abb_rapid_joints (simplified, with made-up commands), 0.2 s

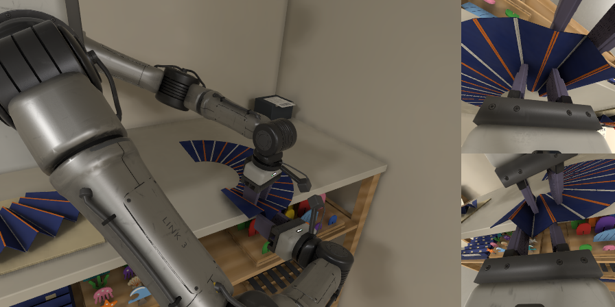R joints 22 43 -43 79 142 -76 83, 440 -210 837, -14 99 -1, 98 13 -16, 38. L joints 66 -9 -88 70 67 -97 7, 452 -143 862, -6 16 -99, -95 -30 1, 36. Torso joints 429. Base. Camera 19 -650 1315, 50 73 -46, 84 -54 7
T_ROB_R: MoveAbsJ [22.1,42.9,-42.6,79.2,141.8,-76.4,82.7], v10, fine, tool0;
T_ROB_R: g_MoveTo 37.6;
T_ROB_L: MoveAbsJ [65.9,-9.3,-87.9,69.9,67.1,-97.2,6.6], v10, fine, tool0;
T_ROB_L: g_MoveTo 35.8;
Set_torso [429.0];
Set_base [0.0,0.0,0.0];

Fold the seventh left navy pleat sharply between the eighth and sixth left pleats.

T_ROB_R: MoveAbsJ [21.0,42.7,-40.8,80.1,141.1,-77.2,76.8], v40, fine, tool0;
T_ROB_R: g_MoveTo 26.6;
T_ROB_L: MoveAbsJ [65.8,-9.4,-88.6,70.3,66.6,-97.0,5.9], v20, fine, tool0;
T_ROB_L: g_MoveTo 25.8;
